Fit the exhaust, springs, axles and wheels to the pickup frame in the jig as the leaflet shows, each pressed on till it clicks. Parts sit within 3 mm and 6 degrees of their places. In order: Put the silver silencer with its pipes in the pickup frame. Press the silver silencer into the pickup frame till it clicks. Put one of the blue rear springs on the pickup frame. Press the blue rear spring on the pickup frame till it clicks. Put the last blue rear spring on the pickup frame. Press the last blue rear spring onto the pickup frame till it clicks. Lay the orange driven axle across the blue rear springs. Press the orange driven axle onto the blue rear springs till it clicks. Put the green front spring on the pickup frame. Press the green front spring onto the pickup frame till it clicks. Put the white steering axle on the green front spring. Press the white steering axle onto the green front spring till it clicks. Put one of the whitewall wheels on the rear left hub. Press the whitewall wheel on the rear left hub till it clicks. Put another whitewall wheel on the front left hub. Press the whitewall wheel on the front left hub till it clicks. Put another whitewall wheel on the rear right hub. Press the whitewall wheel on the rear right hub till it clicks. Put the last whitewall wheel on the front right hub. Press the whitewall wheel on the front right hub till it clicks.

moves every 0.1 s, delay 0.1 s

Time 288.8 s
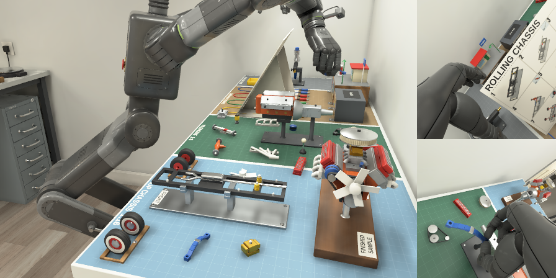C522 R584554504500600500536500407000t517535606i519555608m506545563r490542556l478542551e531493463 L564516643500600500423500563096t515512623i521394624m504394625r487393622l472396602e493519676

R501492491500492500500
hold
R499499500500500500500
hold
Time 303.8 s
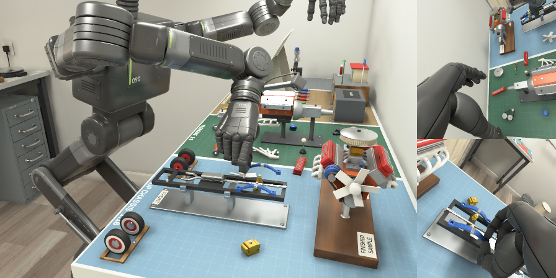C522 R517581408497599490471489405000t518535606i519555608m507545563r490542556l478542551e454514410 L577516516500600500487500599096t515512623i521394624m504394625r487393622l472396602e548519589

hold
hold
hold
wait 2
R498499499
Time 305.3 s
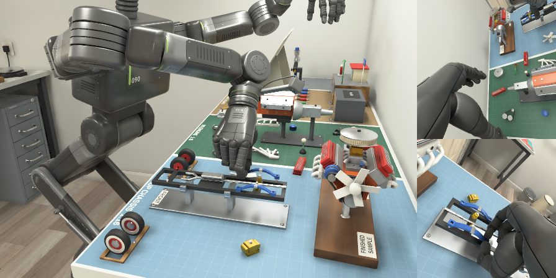C522 R517583407501600492468492406000t518535606i519555608m507545563r490542556l478542551e453516408 L577516516500600500487500599096t515512623i521394624m504394625r487393622l472396602e548519589

R499502500
R499502500
hold
hold
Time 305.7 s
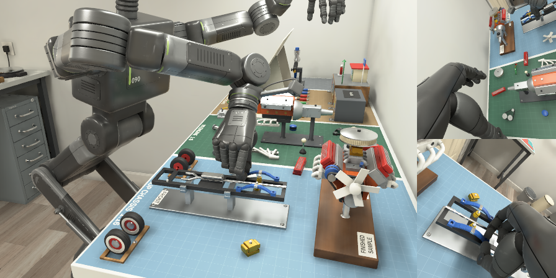C522 R516584407501600492467492406000t518535606i519554608m507545563r490542556l478542551e453517408 L577516516500600500487500599096t515512623i521394624m504394625r487393622l472396602e548519589

hold
Rt501503498i501497498
Rt500499500i500499500
Ri500501500
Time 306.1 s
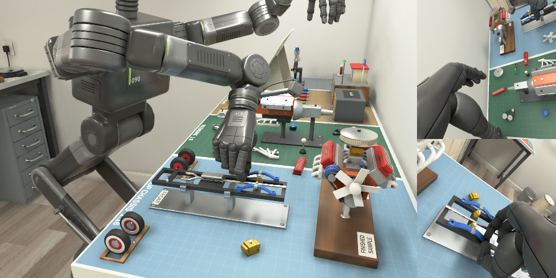C522 R516584407501600491468492406000t518535606i519555608m507545563r490542556l478542551e453517408 L577516516500600500487500599096t515512623i521394624m504394625r487393622l472396602e548519589

Rt500498500i500502500
Rt500498500i500503500
Rt500497500i500503500
Rt500496500i499505500
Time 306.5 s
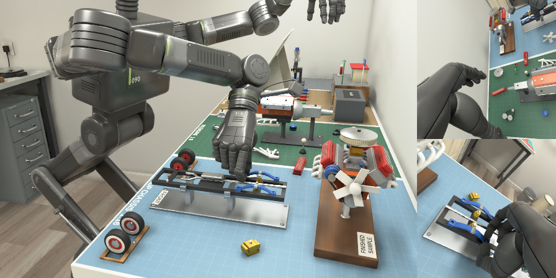C522 R517584407501600491468492406004t518532606i519557608m507545563r490542556l478542551e453517408 L577516516500600500487500599096t515512623i521394624m504394625r487393622l472396602e548519589

Rt500499500
Rt500501500i499504500
hold
R499497500t500499500i499507500m500499505r500500503l500498504
R499493500m500499506r500499504l500499503
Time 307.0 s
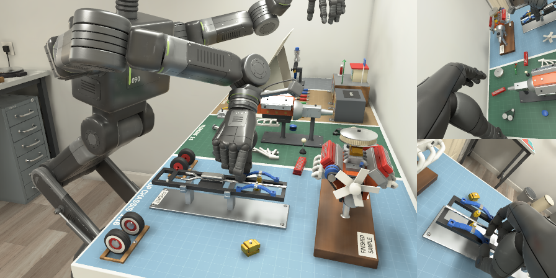C522 R517584407501600491468492406007t518531606i518561608m507545563r490542556l478542551e453517408 L577516516500600500487500599096t515512623i521394624m504394625r487393622l472396602e548519589

R501489500i499504500m500500506r500498507l501498506
R504487501i500499500m499500506l501499502
R512488504500499501500m499500505r500499504l500500502
R523492508499496504500i500498500m500499504l500500502
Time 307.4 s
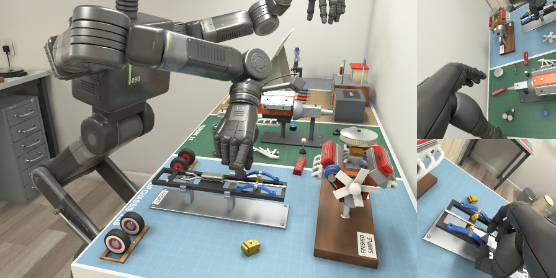C522 R518580407501600492468492406011t518529606i517566608m506544571r490540563l479540556e455515410 L577516516500600500487500599096t515512623i521394624m504394625r487393622l472396602e548519589

R524498508499496504500m500500502r500500502
R514504505499498502500i500499500
R502509500m500500501r500500502l500500502
R498512499
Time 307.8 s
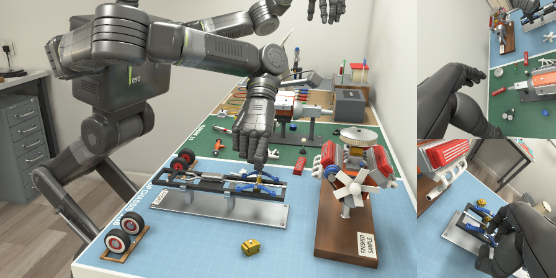C522 R526581410497599490472490405010t518529606i517565608m506544573r490540565l478540558e462516414 L577516516500600500487500599096t515512623i521394624m504394625r487393622l472396602e548519589

R497513499
R498516500
R499516501l501499500
R499516501i499502505
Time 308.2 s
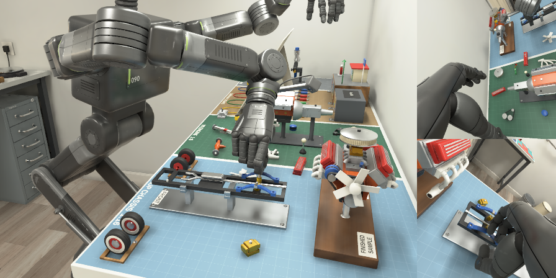C522 R525582409498599488471488405009t518529606i518563604m506543574r490540566l478540559e462517414 L577515517500600500487500599096t515512623i521394624m504394625r487393622l472396602e548519589

R499510501i499502506
R499500501i499502507
R499489501i499502507
R498480500i499502506e497485502
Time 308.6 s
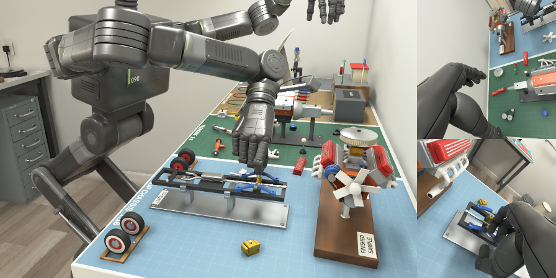C522 R526581410497599489471489405009t518529606i518564607m506543574r490540566l479539559e462516415 L577516516500600500487500599096t515512623i521394624m504394625r487393622l472396602e548519589

R497478500e497483503
R497485501i500499498
Ri501498496
hold
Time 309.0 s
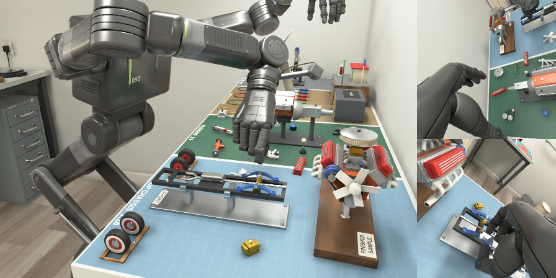C522 R525575410497599490472490405010t518529606i517565610m506543574r490540566l479539559e461511415 L577515517500600500487500599096t515512623i521394624m504394625r487393622l472396602e547519589

hold
hold
hold
Rt500498504i499504506m500500504
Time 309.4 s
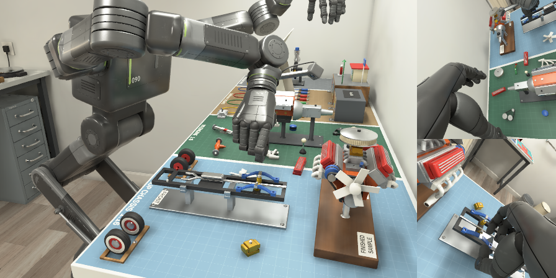C522 R525575410497599490472490405010t518529606i518564608m506543574r490540566l479539559e461511415 L577516516500600500487500599096t515512623i521394624m504394625r487393622l472396602e547519589

Rt500487514i498517515m499502520
Rt500472518i501532517m498523542
Rt499467513i504534509m500555545
Rt499471503i506520502m501554529
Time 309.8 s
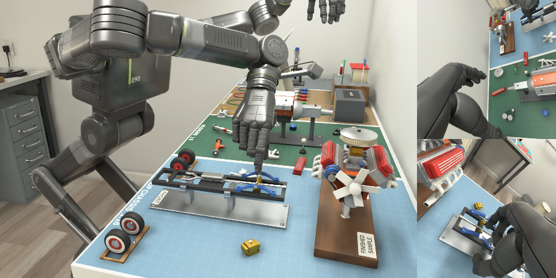C522 R525575410497599490472490405061t517504625i518596626m504564616r490540566l479539559e461511415 L577516516500600500487500599096t515512623i521394624m504394625r487393622l472396602e547519589

Rt498484498i506510498m502541509
Rm501518500
hold
hold
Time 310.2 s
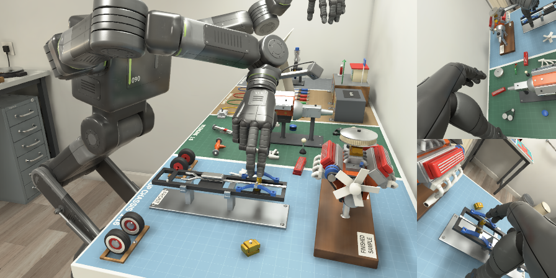C522 R525575410497599490472490405096t516488623i524605624m506605625r490540566l479539559e461511415 L577516516500600500487500599096t515512623i521394624m504394625r487393622l472396602e547519589

Rm500501500
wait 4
R487492502500504500500t499510502i500492502m500497500e497487502
R475486508500510500500t499516502i500486502m500491500e491479501
R465485524501519499500t500517501i500485501m500488500e494472508
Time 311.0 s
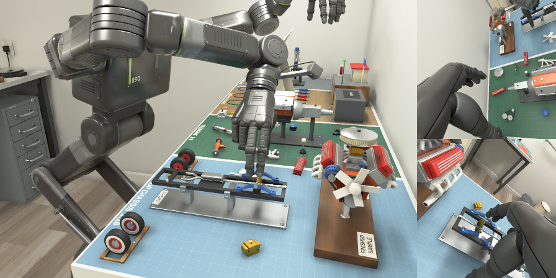C522 R524575410497599490470490405096t515490623i524604624m506606625r490540566l479539559e460510415 L577516516500600500487500599096t515512623i521394624m504394625r487393622l472396602e548519589

R463491540502527499500t500513500i500489500m500488500e502473515
R465497552502533499500t500511500i500490500m500488500e511476522
R471505556502537500500t500513500i500489500m500488500e517488522
R478507557502538499500t500515500i500489500m500488500e517499516
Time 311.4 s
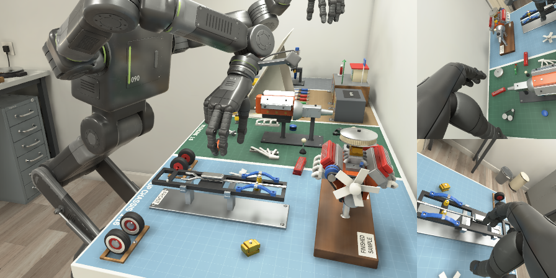C522 R508571427496600493434493425062t515510624i524585626m506589625r490540566l479539559e461497422 L577516516500600500487500599096t515512623i521394624m504394625r487393622l472396602e547519589

R481510557502539498500i500489500m500488500e516505512
R483512557502539498500t500509500i500488500m500488500e514508509
R486514559502539498500t500501500i500494500m500488500
R491516561502539498500t500502500i500495500m500495500
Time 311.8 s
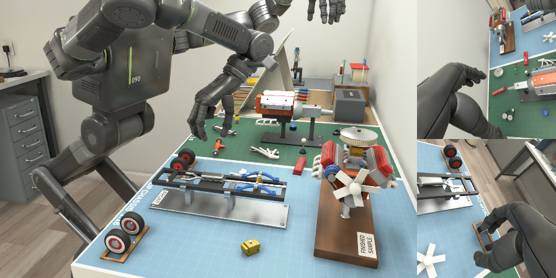C522 R501576451497600497404496471033t515524624i524571626m506574625r490540566l479539559e467499427 L577516516500600500487500599096t515512623i521394624m504394625r487393622l472396602e548519589

R497517560502536498500t500502500m500495500
R503519555501530498500t500504499i500496499m500499499r500501499e518517509
R509518547501524498500t500501500i500499500m500498500e518526507
R514515533501517499500e516526506
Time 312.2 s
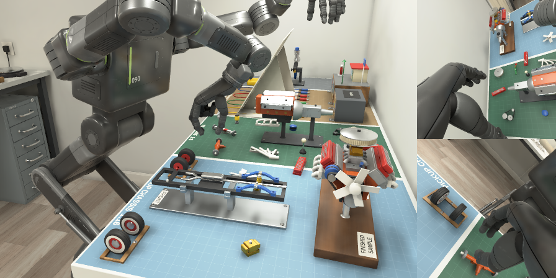C522 R500583474499600498402499518026t515527624i524567625m506568625r490540566l479539559e473506431 L577516516500600500487500599096t515512623i521394624m504394625r487393622l472396602e548519589

R515510519501510499500t500499500i500501500
R509506509501505499500r500500501
hold
hold
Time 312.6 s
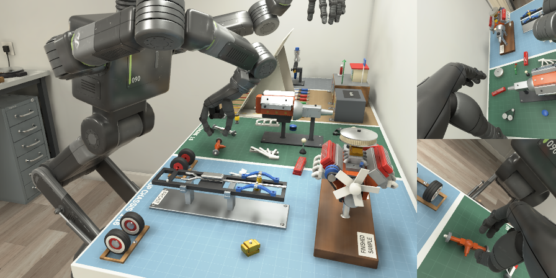C522 R505587481499600499405499531027t515526624i524567625m506568625r491541566l479539559e476510433 L577516516500600500487500599096t515512623i521394624m504394625r487393622l472396602e547519589

hold
R498506499
R498513499501499499500
R498517499
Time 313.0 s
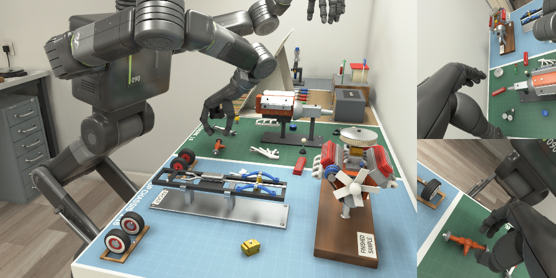C522 R505588481500600500405500530027t515526624i524567625m506568625r491540566l479539559e477512432 L577516516500600500487500599096t515512623i521394624m504394625r487393622l472396602e547519589

R499514500
R499510500
R499507500t500502500i500498500m500497500
R499504500t500504500i500495500m500495500
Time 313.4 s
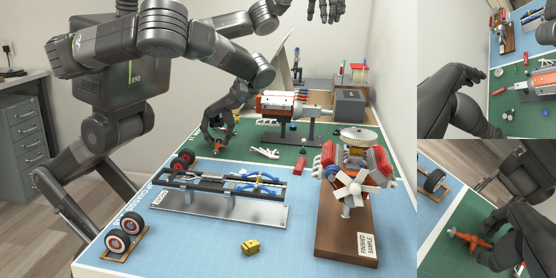C522 R505594481500600500405500530027t515526624i524567625m506568625r491540566l479539559e477515432 L577516516500600500487500599096t515512623i521394624m504394625r487393622l472396602e547519589

Rm500495500
R498500500t500503500i500495500m500495500
Rt500503500i500495500m500495500
Rt500503500i500495500m500495500
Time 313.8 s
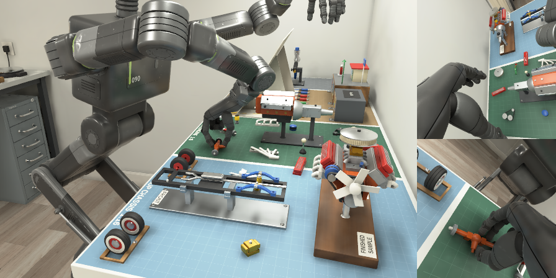C522 R505595481500600500405500530018t515530624i524562625m506562625r491540566l479539559e478515432 L577516516500600500487500599096t515512623i521394624m504394625r487393622l472396602e547519589

Rt500503500i500495500m500495500
Rt500503500i500495500m500495500
R499498500t500504500i500495500m500495500
R499495499t500501500i499499500m500499500
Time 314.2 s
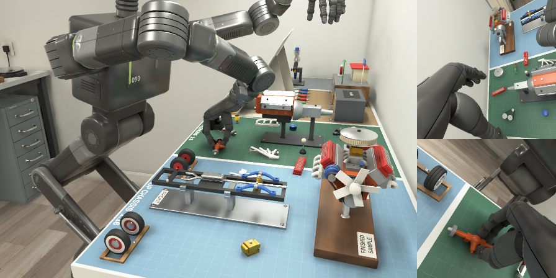C522 R505595481500600500405500530009t515532624i524556626m506556626r491540566l479539559e478515432 L577516516500600500487500599096t515512623i521394624m504394625r487393622l472396602e547519589

R499492499t500506498i499497498m500498498r500500499
R499486500t501512496i498495497m500495496r500500497l500500498
R499481497500499500500t501515495i499494497m500493496
R502479483500490500500r499500497l501500497
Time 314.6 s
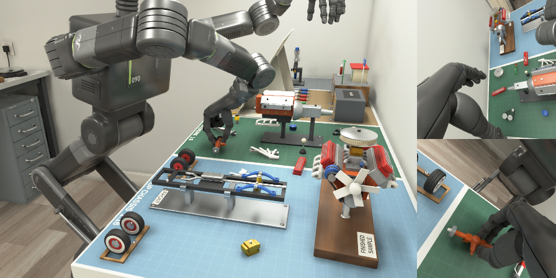C522 R505591481500600500405500530007t515534624i523555625m507555625r491540565l479539558e476512432 L577516516500600500487500599096t515512623i521394624m504394625r487393622l472396602e547519589

R505481467500478500500i499494498r499500497
R507482458500468500500m499493497l501501497
R507482457500464500500r500500497e496488501
R507482459500461500500e495486501
